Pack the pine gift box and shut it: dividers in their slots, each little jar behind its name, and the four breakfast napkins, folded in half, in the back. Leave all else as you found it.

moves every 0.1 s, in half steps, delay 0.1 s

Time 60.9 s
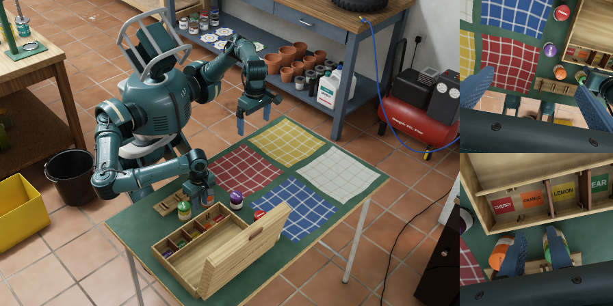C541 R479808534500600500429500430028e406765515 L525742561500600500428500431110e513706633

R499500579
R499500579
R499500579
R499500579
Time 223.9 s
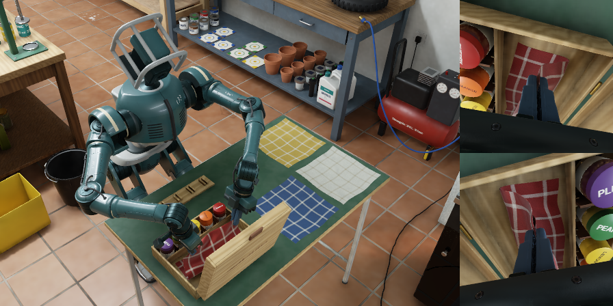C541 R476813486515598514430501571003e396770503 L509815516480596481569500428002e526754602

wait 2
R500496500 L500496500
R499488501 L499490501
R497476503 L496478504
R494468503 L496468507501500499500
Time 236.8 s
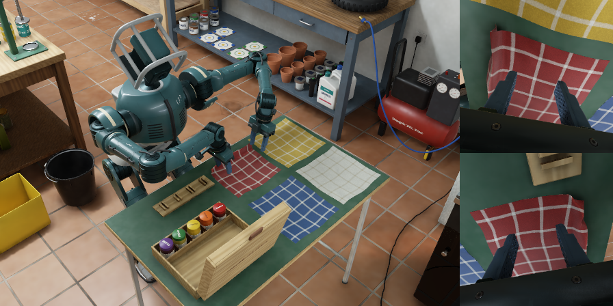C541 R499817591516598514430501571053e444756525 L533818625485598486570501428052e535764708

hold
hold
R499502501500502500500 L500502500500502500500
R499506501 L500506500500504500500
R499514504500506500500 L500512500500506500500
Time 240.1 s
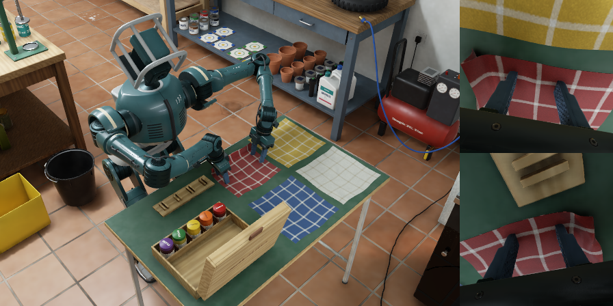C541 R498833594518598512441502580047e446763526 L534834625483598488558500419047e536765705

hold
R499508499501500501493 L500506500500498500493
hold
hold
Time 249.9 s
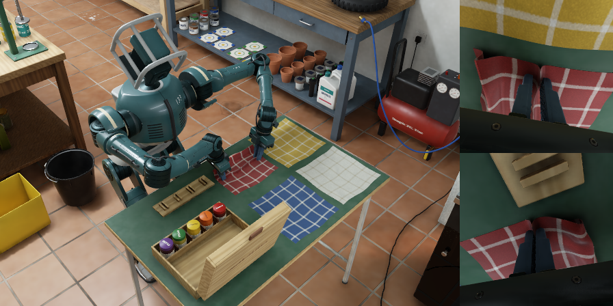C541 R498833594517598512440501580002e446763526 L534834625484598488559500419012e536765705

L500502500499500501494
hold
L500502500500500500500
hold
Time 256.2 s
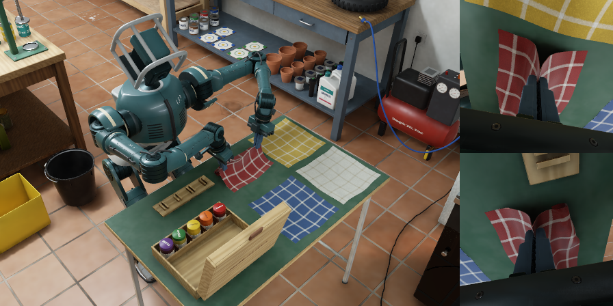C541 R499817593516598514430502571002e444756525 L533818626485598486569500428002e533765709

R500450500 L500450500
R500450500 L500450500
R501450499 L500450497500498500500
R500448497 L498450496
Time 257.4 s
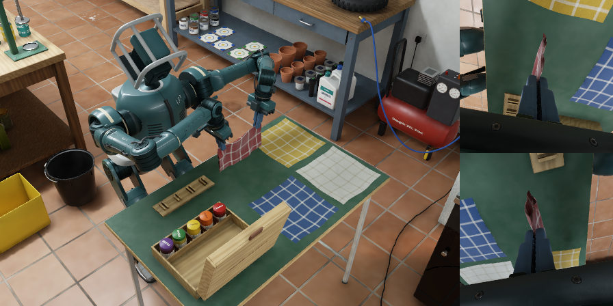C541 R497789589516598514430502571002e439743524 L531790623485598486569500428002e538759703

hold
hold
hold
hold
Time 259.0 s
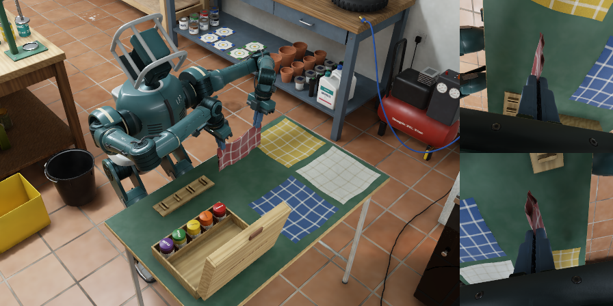C541 R497788589516598514430502571002e439742524 L531789622485598486570501428002e538759702

R484500482 L484500482
R475498474 L475498474
R465498464 L465498464
R456498456 L458498454
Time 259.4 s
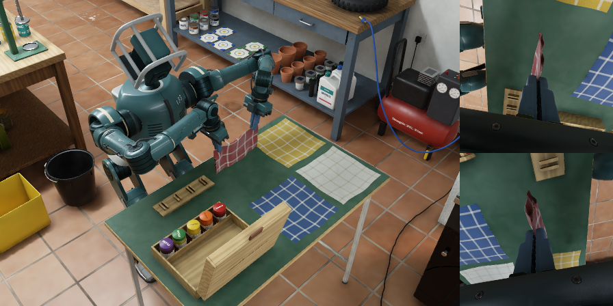C541 R493788585516598514430502571002e436743521 L527789618485598486570501428002e540756699

R448498445e435504458 L449498443
R442496437e424502458 L443498438
R439496434 L439496434
R436498434 L436496434
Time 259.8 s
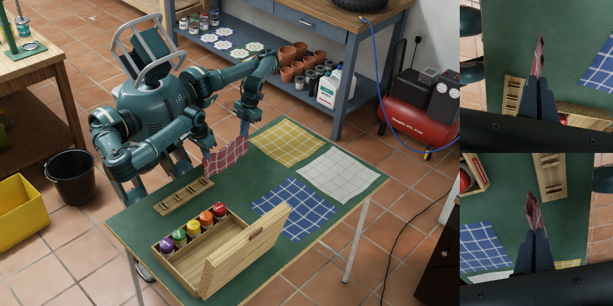C541 R482787573516598514430502571002e422744513 L516788606485598486570501428002e545750687

R434498432 L437496432e513460411
R434498432 L437498432e506460409
R435498435 L436498434e499462405
R435500435 L436498434e493468405
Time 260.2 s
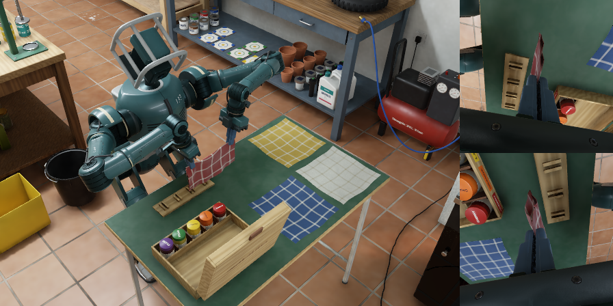C541 R468787559516598514430502571002e403747506 L502788592485598486570501428002e548742668

R436500434 L436498434e487472406
R435500435 L436500434e480474407
R435500435 L436500434e475476407
R433500434 L436500434e468478409
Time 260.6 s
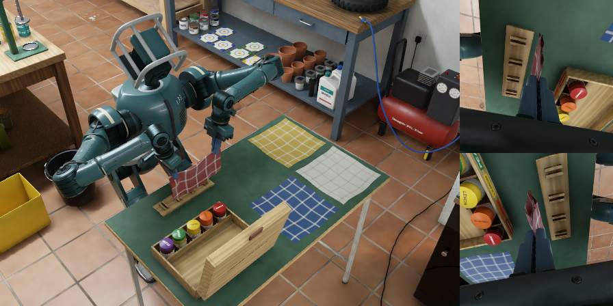C541 R455787545516598514430502571002e383751504 L489788578485598486570501428002e545735648

R437500432 L437500432e464482413
R442502434 L442500434e461486419
R453504436 L453502436
R466504440 L467504441
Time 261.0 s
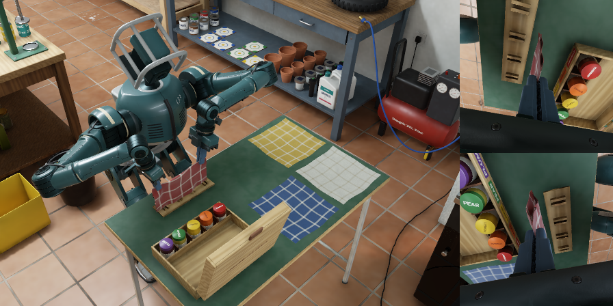C541 R442787531516598514430501571002e365756508 L476788565485598486570501428002e537731629

R480506448 L480504448
R490504458 L490504458
R495504470 L496504472
R495502482 L498502482
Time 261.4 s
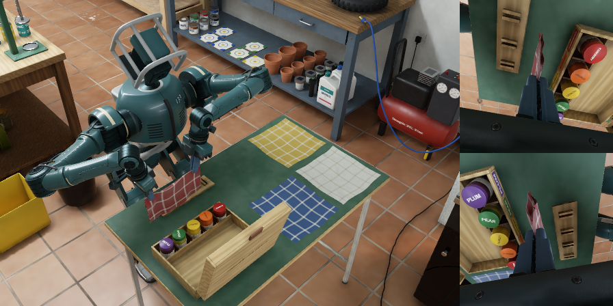C541 R438788521516598514430501571002e358758510 L472789555485598486570501428002e532732619

hold
R500500497
hold
L500500500
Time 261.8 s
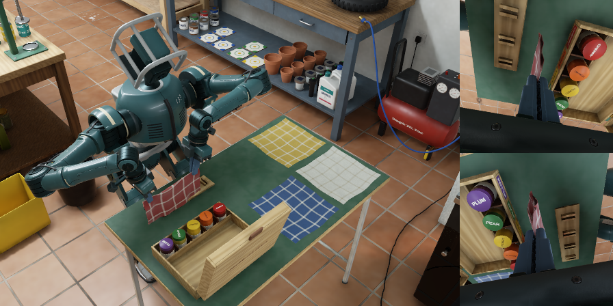C541 R438788520515598514430501571002e357758511 L472789553485598486570500428002e531732617

hold
hold
hold
hold
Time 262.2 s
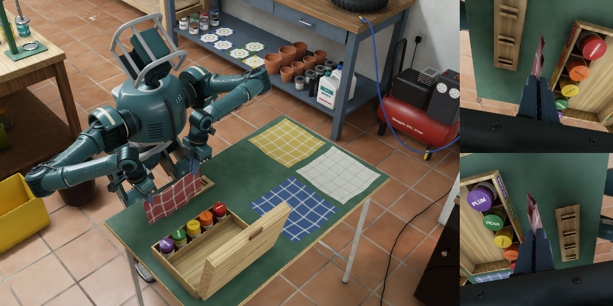C541 R438788520515598514430501571002e357758511 L472789553485598486570500428002e531732617

hold
hold
hold
hold
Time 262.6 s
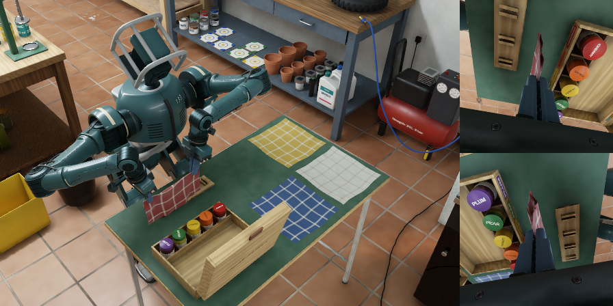C541 R438788520515598514430501571002e357758511 L472789553485598486570500428002e531732617

hold
hold
hold
hold
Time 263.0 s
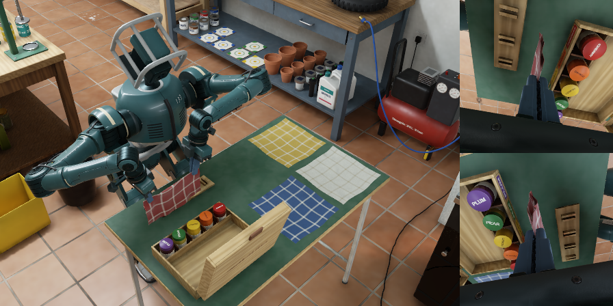C541 R438788520515598514430501571002e357758511 L472789553485598486570500428002e531732617

hold
R503502497 L503502497
R507504493 L507506493
R514510485499500499500 L514510485
R519514480 L519514480499500499500
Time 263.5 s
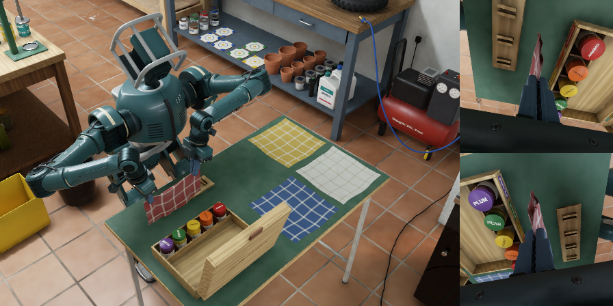C541 R439788519516598514430501571002e358759510 L473790552485598486570500428002e531733617

R525520474499500499500 L526520472
R530524468497502497500 L532524467499500499500
R534526464 L537526461497500497500
R534526461497500497500 L537526461
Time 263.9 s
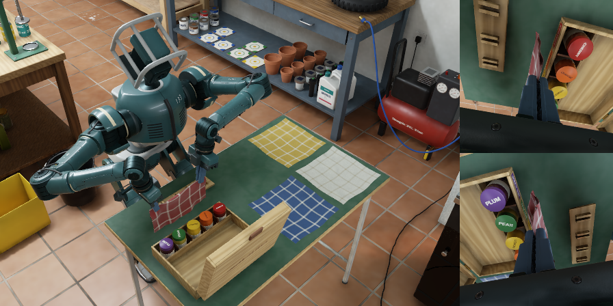C541 R444793513517598513430503572002e362760509 L478794546486598485570499428002e531736615

R536526462497500497500 L536526462497500497500
R534528464497502497500 L536528462497500497500
R534530464496502496500e527502492 L536530462496498496500
R533532462e520502494 L536532462496498496500
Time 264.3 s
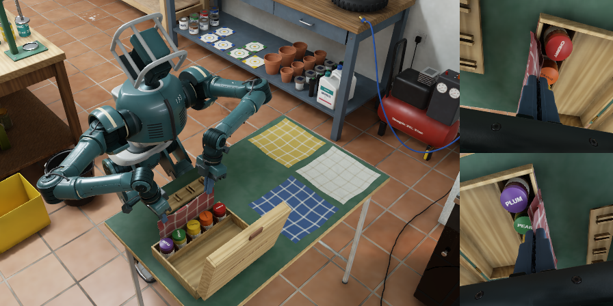C541 R452798505519598511431505572002e367761507 L486800538488598483570496428002e531741613

R532530464496500496500 L534530464496498496500
R532532467494502495500 L534532464496498496500
R533534465493502496500 L534532464496498496500
R532534464493502496500 L534532464496500496500
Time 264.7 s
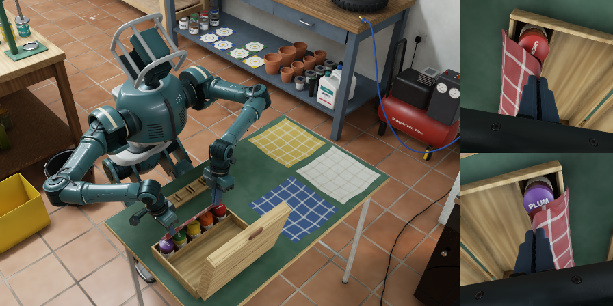C541 R459805498522597508432509572002e372762505 L493806530491598480570492429002e531745610

R532534464494502495500 L534532464494500495500
R530534465494502495500 L536534465494498495500
R532534467494500495500 L534534464494498495500e491516489
R533532465494502495500 L534532464494498495500
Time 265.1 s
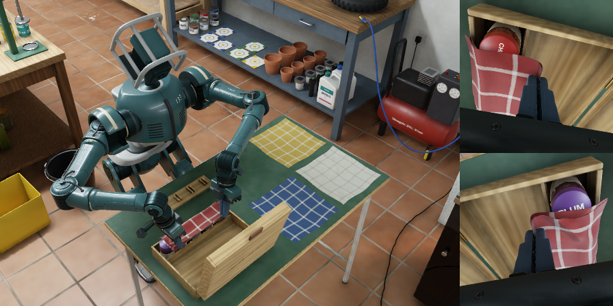C541 R466812490525597504433514572002e377765504 L500813522494597477571488430002e529750607

R533534465494502495500 L534532464494498495500
R530534465494502495500 L534534464494498495500
R530534465494502495500 L534534464494498495500
R532532464494502495500 L533532465494498495500
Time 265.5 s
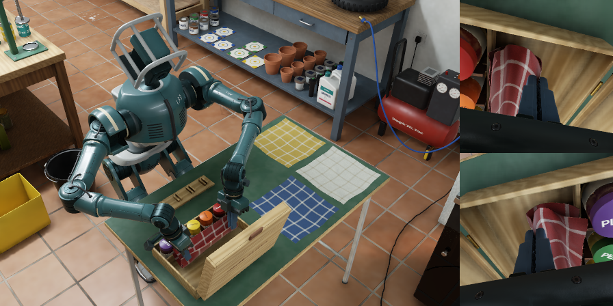C541 R472819483528596500434519573002e383768503 L508820515498596473571482432002e527755603

R533532465494502495500 L536530465494498495500
R532528467494502495500 L534528464494498495500
R527520468494500495500 L530522468494498495500
R523514472496500496500 L525514474
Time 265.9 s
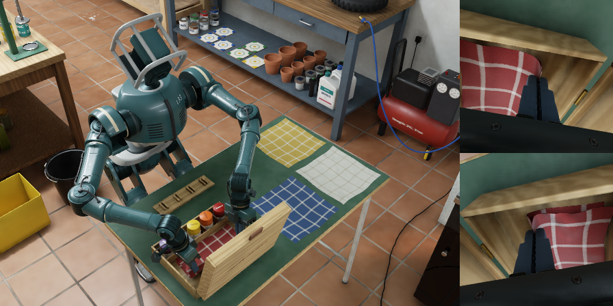C541 R479826476532595497436524573002e389771503 L514826507502595470571477433002e523760599

R518506481 L518506481497500497500
R511504488497502500500 L511504488
L505502494
R500500500499500499500
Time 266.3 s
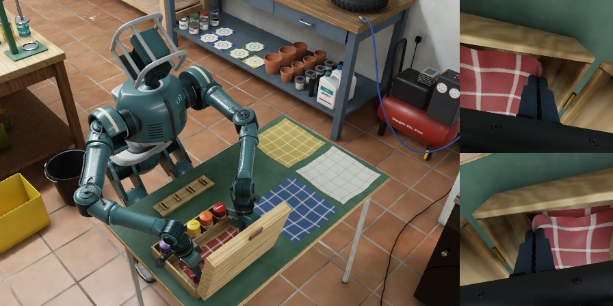C541 R482827473533594495436526572002e394773503 L518828504503595468571475434002e519764596

hold
hold
hold
R500500500500500500518 L500500500500500500518
hold
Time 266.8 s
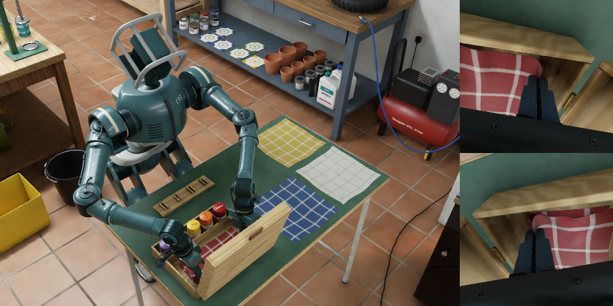C541 R482827473534594495436527572002e393773503 L518828504503595468571475434002e519764596

hold
hold
hold
hold
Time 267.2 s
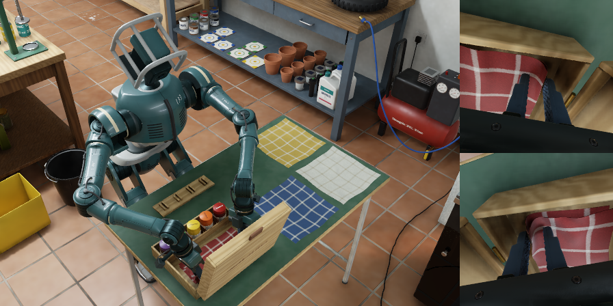C541 R482827473534594495436527572020e393773503 L518828504503595468571475434020e519764596

hold
R501496499 L500494500
R501490496 L501488499
R505476494501500501500 L503474497
R505466494 L503464497
R504456496501500501500 L500454500
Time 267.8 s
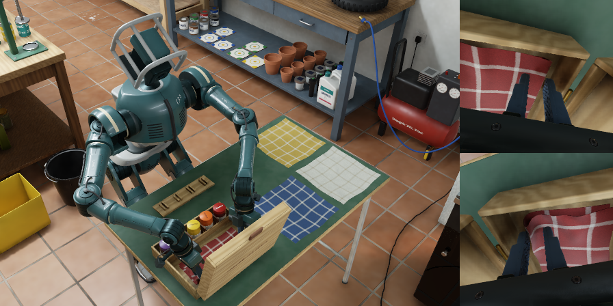C541 R483825472533594495436526572020e394772503 L518825504503595468571475434020e519763596

R500452497503500503500 L499450504503500503500
R496448504504498504500 L493450507504500504500
R492450512506498505500 L488452513506500505500
R485452516506498505500 L481454520506502505500
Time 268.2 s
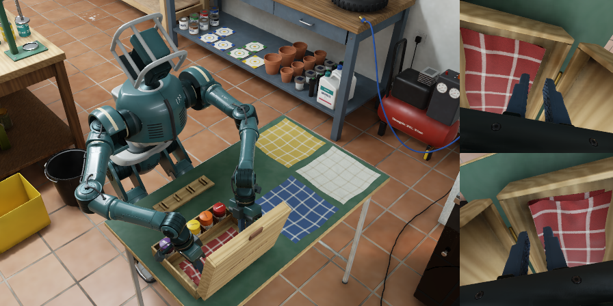C541 R483815472531595497435524573020e396768503 L518815504502595469571477433020e519757596

R484456517507498507500e496472499 L479454522506502505500e509484505
R484460517507498507500 L481460520506502505500e506474508
R488464516506498505500 L484466517506502505500
R490474513504498504500 L488476513504502504500
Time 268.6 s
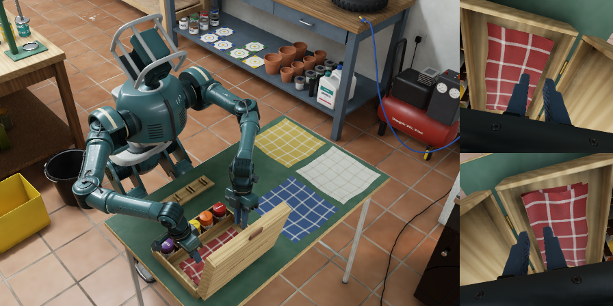C541 R479805475527596502433517573020e395762503 L514806508498596473571483432020e521753598

R493486507 L490486507
L497494503501500501500
hold
hold
